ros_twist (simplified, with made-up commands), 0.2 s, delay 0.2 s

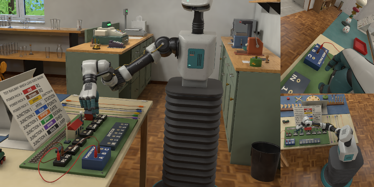R 539 -421 935, 5 21 -98, 100 7 6, 20, tips 15 21 124, 16 69 125, 6 43 74, -10 40 66, -21 39 59. Base. Camera 1890 31 1416, -95 -18 -26, -19 98 2

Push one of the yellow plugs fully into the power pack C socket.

twist: {linear: {x: -0.038, y: 0.015, z: 0.005}, angular: {x: 0.33, y: 0.10, z: -0.12}}
gripper: {position: 0.013}
thumb: {thumb_x: 0.001, thumb_y: 0.014, thumb_z: 0.000}
index: {index_x: 0.000, index_y: -0.005, index_z: 0.001}
middle: {middle_x: 0.000, middle_y: 0.000, middle_z: 0.000}
ring: {ring_x: 0.000, ring_y: 0.000, ring_z: 0.000}
little: {little_x: 0.000, little_y: 0.000, little_z: 0.000}
cmd_vel: {linear: {x: 0.000, y: 0.000}, angular: {z: 0.00}}
